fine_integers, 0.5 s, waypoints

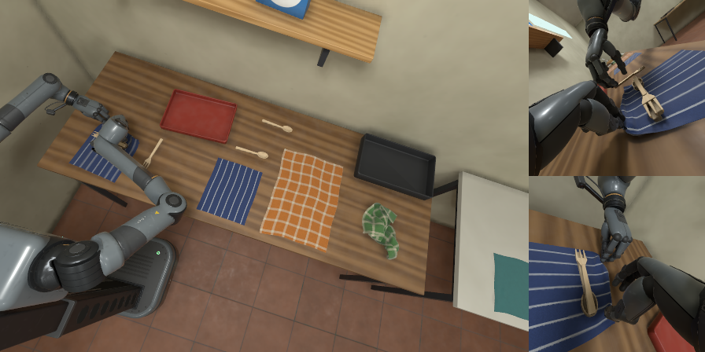R 584 29 69, 1 0 -100, 77 63 1, 42, tips 17 18 124, 26 76 125, 6 76 125, -13 40 66. L 632 143 30, -1 -38 -92, 3 92 -38, 0, tips 16 -41 124, 24 -48 124, 6 -45 124, -14 -43 56. Base. Camera 168 -585 1146, 35 -2 -94, 24 -96 11
58369,2883,6945,13401,28327,37,4166,1658,1790,12401,2618,7593,12468,560,7619,12465,-1310,4013,6632,63173,14304,3011,-567,-30754,6108,0,1551,-4145,12372,2356,-4807,12416,560,-4526,12376,-1356,-4281,5624,0,0,0

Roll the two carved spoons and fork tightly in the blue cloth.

60331,453,5833,4455,31070,69,4180,1665,1764,12402,2615,7600,12465,560,7626,12461,-1314,4013,6643,63178,14310,3016,-570,-30755,6110,0,1968,-6727,11176,2269,-3368,11769,560,-3497,11736,-1335,-4210,5692,0,0,4
